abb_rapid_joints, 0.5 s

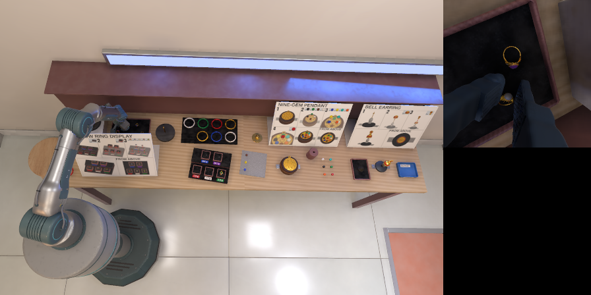R joints 7 68 84 40 25 -12, 669 -15 19, 16 26 -95, 50 81 30, 17. Torso joints 312. Base. Camera -13 -637 1630, 36 0 -93, 11 -99 4
MoveAbsJ [7.5,68.2,84.3,40.4,25.1,-12.1], vmax, fine, tool0;
g_MoveTo 17.0;
Set_torso [311.7];
Set_base [0.0,0.0,0.0];

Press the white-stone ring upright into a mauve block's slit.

MoveAbsJ [8.0,68.4,84.5,43.6,25.4,-15.6], vmax, fine, tool0;
g_MoveTo 14.1;
Set_base [0.0,-0.1,0.0];
